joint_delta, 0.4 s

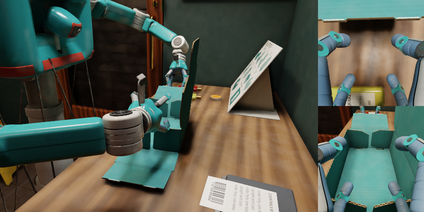R joints 20 30 -23 86 113 -65 50, 439 -111 119, 4 98 -17, 72 -15 -67, 81, tips 0 -48 123, 48 0 123, 0 46 123, -47 0 123. L joints 47 68 -67 91 114 -51 57, 452 290 69, 4 -58 -82, -75 -55 36, 71, tips 0 42 123, 42 0 123, 0 -42 123, -42 0 123. Torso joints 480. Base. Camera 563 -654 340, -19 92 -35, 98 20 1

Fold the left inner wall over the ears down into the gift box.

R494494502490503496484503t500499500i500500500m500503500r498500500 L475467519486527516472510t500506500i506500500m500493500r493500500 B500500500
